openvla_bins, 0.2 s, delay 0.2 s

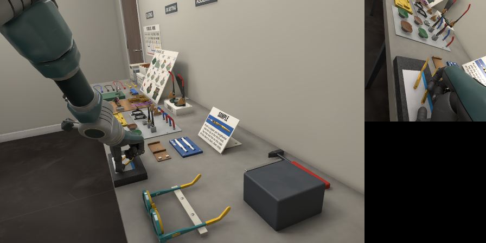R -159 128 729, 9 91 41, 26 -42 87, 20, tips 17 23 106, 17 72 107, 7 43 72, -10 41 61, -22 39 56. Base. Camera 382, -7 -93 -35

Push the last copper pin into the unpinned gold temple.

127 122 126 128 128 128 57 128 130 128 128 127 128 128 128 128 128 128 129 128 128 128 128 128 128
